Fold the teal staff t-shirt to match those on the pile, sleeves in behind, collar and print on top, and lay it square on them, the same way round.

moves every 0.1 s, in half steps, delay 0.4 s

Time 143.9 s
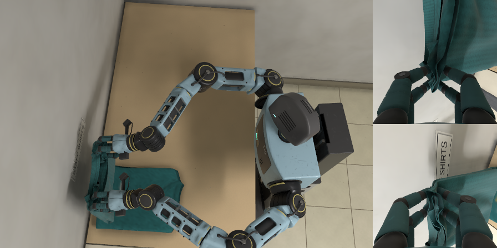C568 R423820352411547501547589500003t518489628i519508628m481509628r481490629e516802414 L422820303411546501546589500001t519510628i519493628m481490629r481507628e539794264

R477510505500504507500 L471508506501504509500
R480508506500504507500 L474508504500504507500
R482508504500504507500 L477508505500504507500
R484508505 L480508503500502507500
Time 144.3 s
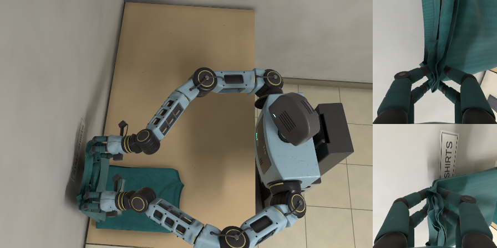C568 R417822353409541504541591498003t518489629i519508628m481509628r481490629e516804411 L415822304409542504542591498001t519510628i519493628m481490629r481507628e535797267

R487508506499502506500 L483506503500502507500
R490508504499502506500t500520489 L486506504
R492506505 L489506505500502504500
R493504504500502504500r500531480 L490504504
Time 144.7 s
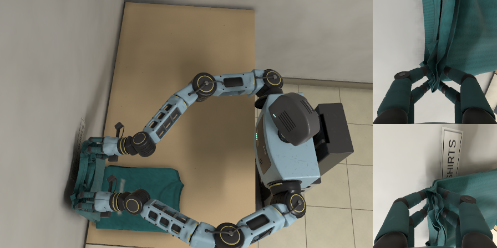C568 R413824353408538506538593498003t518489629i519508628m481509628r481490629e516806407 L410824305408538506538593498001t519510628i519493628m481490629r481507628e532800270

R495502503 L495504503499500503500
L499502503499500503500
Rm500470480
L504498502
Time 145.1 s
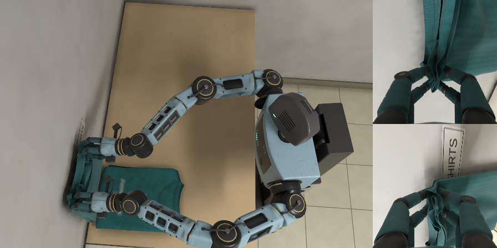C568 R410825354407535507535594497003t518489629i519508628m481509628r481490629e516809405 L406825305407535507535594498001t519510628i519493628m481490629r481507628e530802272

Ri500471481
hold
hold
Rt501520489
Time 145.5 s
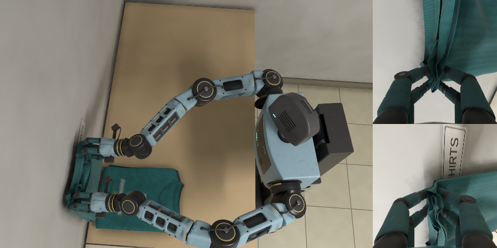C568 R409825353406534507534594497003t518489629i519508628m481509628r481490629e516809403 L405825305406534507534594497001t519510628i519493628m481490629r481507628e529803273

R505498504
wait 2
R505498504
hold
R505500504
R504502502 L504500500
R504506502498500501500
R504508500 L503502498
R504510500 L504502500
R504510500 L504502500
